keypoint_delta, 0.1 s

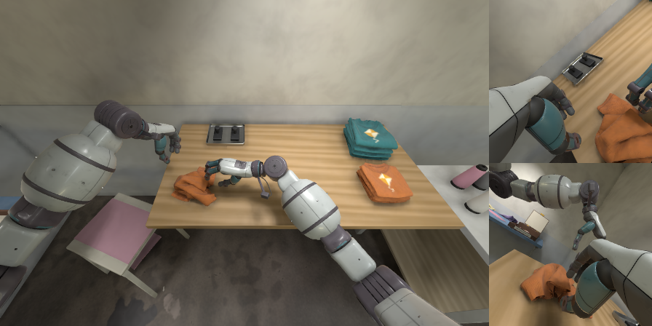R -117 610 461, -63 77 13, -75 -64 16, 40, tips 21 28 153, 30 88 155, 6 88 154. L -287 526 522, -1 100 -5, -26 -5 -96, 40, tips 22 -28 153, 30 -88 154, 6 -89 155. Base. Head 0 48. Camera 673, 0 74 67, 100 0 0

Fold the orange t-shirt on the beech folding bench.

R498501501503503499497497501t500500500 L500500500501500504499500496t500500500i500500500m500500500 B500500500
